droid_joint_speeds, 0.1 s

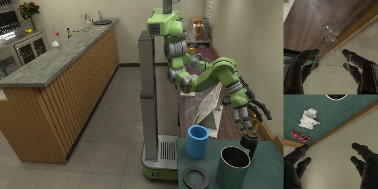R joints 66 12 73 50 52 -112 -68, 391 -733 513, 50 -50 -71, 71 71 0, 99, tips 19 -58 147, 18 58 147, -18 58 147, -18 -58 147. L joints -2 11 31 54 60 -88 -126, 641 43 174, 33 -55 -77, 86 51 0, 52, tips 19 34 147, 18 -34 146, -18 -40 146, -18 40 146. Torso joints 819. Base. Camera 53 -1322 1022, -15 83 -53, 99 13 -7

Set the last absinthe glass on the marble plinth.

[-0.01, 0.01, -0.01, -0.01, -0.01, 0.01, 0.00, 0.21, 0.000, 0.000, 0.000, 0.000, 0.000, 0.000, 0.000, 0.000, 0.000, 0.000, 0.000, 0.000, 0.22, -0.31, 0.52, 0.33, 0.32, -0.74, 0.46, 0.70, 0.000, 0.000, 0.000, 0.000, 0.000, 0.000, 0.000, 0.000, 0.000, 0.000, 0.000, 0.000, 0.000, 0.000, 0.000, 0.00]
